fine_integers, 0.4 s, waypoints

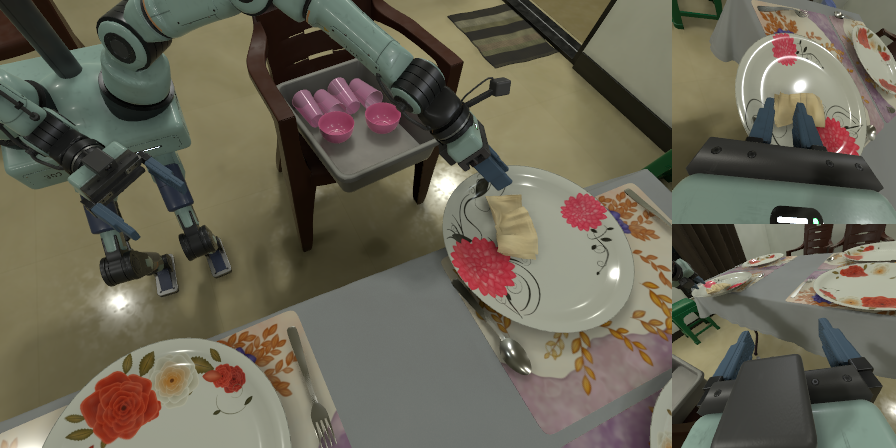R 315 130 826, 80 57 -18, 58 -82 0, 94. L 459 701 810, 58 57 -58, 80 -52 29, 28. Camera 715 265 1333, -45 21 -87, 38 92 2
31540,13015,82604,-20539,-6525,-17150,9359,45948,70054,81015,-22250,-14188,-13259,2830

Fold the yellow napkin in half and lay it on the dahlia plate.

31528,13018,82596,-20542,-6527,-17146,9359,44846,67455,82368,-22342,-11374,-13628,3606
